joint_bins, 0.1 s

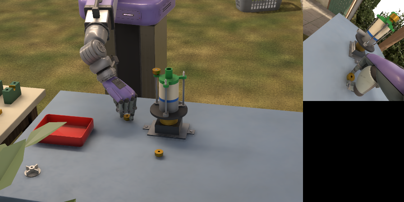R joints -17 70 48 39 -55 -77, 542 255 819, 1 1 -100, 26 96 1, 6, tips 15 28 122, 15 66 122, 7 32 70, -8 29 64, -18 31 56. Torso joints 702. Base. Camera 1735 777 1561, -83 -30 -47, -33 94 -2

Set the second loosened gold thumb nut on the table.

128 128 128 128 128 128 30 128 125 128 128 131 128 128 128 129 128 128 129 128 128 129 128 128 128 128
